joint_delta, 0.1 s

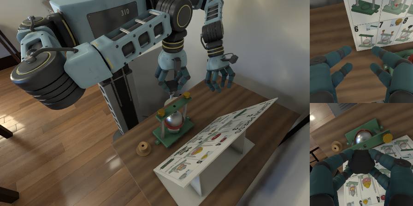R joints 89 13 -80 102 -88 100 -155, 380 27 292, 0 -1 -100, 45 89 -1, 23, tips 19 -19 130, 19 20 130, -19 21 130, -19 -21 131. L joints 81 77 -94 131 -123 61 -41, 462 240 202, 48 -12 -87, -24 -97 0, 34, tips 18 25 130, 19 -25 131, -19 -25 131, -19 25 131. Torso joints 770. Base. Camera 655 -251 620, -56 40 -73, 64 76 -7

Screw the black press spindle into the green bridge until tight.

R495482490470485487463485t500512495i500481493m500478491r500522491 L500500500501499501501499t500500500i500500500m500500500r500499500
